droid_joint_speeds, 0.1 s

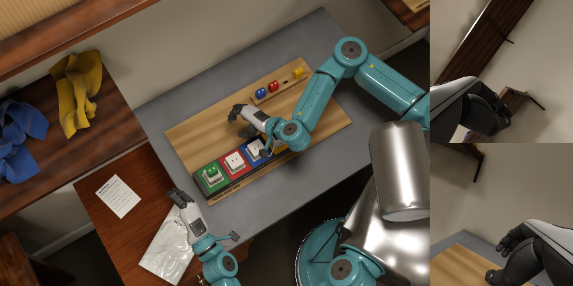R joints 104 15 -93 110 34 -97 123, 566 3 1015, 44 21 -87, 85 -40 33, 37, tips 15 21 124, 21 73 126, 4 72 126. L joints 59 87 -51 126 134 24 -57, 565 302 1143, 89 -26 -37, -32 23 -92, 0, tips 14 -41 123, 22 -50 125, 4 -50 125. Torso joints 244. Base. Camera 214 528 2421, 25 -29 -92, -83 -56 -4

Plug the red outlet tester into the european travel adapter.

[0.02, 0.74, -0.13, 0.47, -0.09, 0.27, -0.09, 0.62, 0.000, 0.000, 0.000, 0.000, 0.000, 0.000, 0.000, 0.000, 0.000, 0.00, 0.00, 0.00, 0.00, -0.01, 0.00, 0.01, 1.00, 0.000, 0.000, 0.000, 0.000, 0.000, 0.000, 0.000, 0.000, 0.000, 0.000, 0.000, 0.000, 0.00]
